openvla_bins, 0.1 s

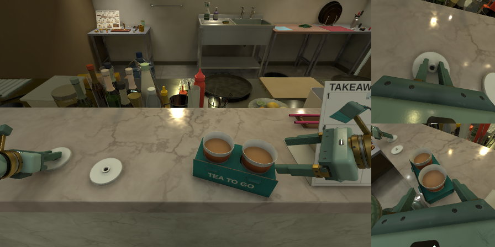R 245 74 423, -65 17 74, 57 -53 62, 93. L -435 102 571, 10 1 99, 99 8 -10, 25. Base. Head 0 40. Camera 469, 0 -77 -64

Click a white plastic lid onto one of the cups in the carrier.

128 128 128 128 128 128 216 128 128 128 128 128 128 45 128 128 128 128 128
